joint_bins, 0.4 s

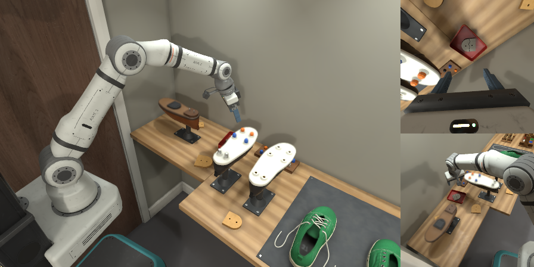R joints 28 37 79 -10 46 26, 656 -351 184, 22 -26 -94, 75 66 -1, 76. Torso joints 437. Camera -224 -668 778, 70 39 -60, 48 -88 -1

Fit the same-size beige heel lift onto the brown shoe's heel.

152 100 151 152 132 62 176 128
